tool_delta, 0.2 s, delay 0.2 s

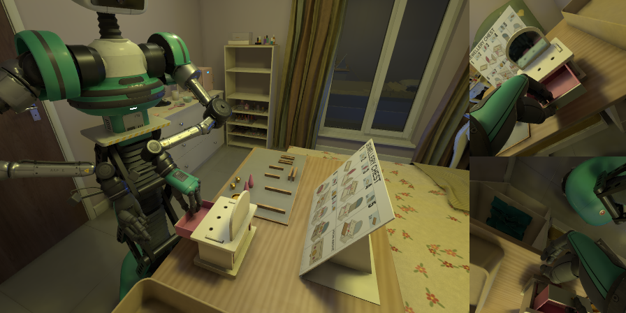R -263 504 469, 79 38 -49, -32 93 20, 6, tips 15 36 124, 23 57 125, 6 58 125, -10 40 66, -21 39 60. L -146 484 558, 12 99 -4, -91 12 39, 2, tips 15 -39 125, 24 -56 125, 6 -56 126, -10 -43 56, -22 -41 51. Base. Camera 575, 0 46 89, 100 1 0

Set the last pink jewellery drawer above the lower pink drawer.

R500500500500500500501t500500500i500500500m500500500r500500500l500500500 L500491501500500500498t502482494i498508497m500508496r500500500l501501500
